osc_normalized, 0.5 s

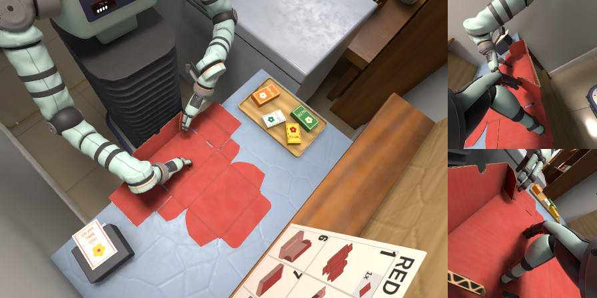R 479 -129 13, 2 3 -100, 9 100 3, 81, tips 13 -11 103, 18 89 104, 4 89 105. L 367 27 58, -6 -1 -100, -43 90 2, 81, tips 13 11 103, 18 -90 104, 3 -90 105. Base. Camera 727 -234 903, -22 30 -93, 65 75 9

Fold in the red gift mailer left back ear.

[0.000, 0.000, 0.000, 0.000, 0.000, 0.000, -1.00, 0.002, 0.006, -0.004, 0.000, 0.000, 0.000, 0.000, 0.000, 0.000, 0.194, 0.337, 0.263, 0.001, 0.008, 0.000, -1.00, 0.000, 0.000, 0.000, -0.001, 0.007, 0.000, 0.000, 0.000, 0.000, 0.000, 0.000, 0.000]
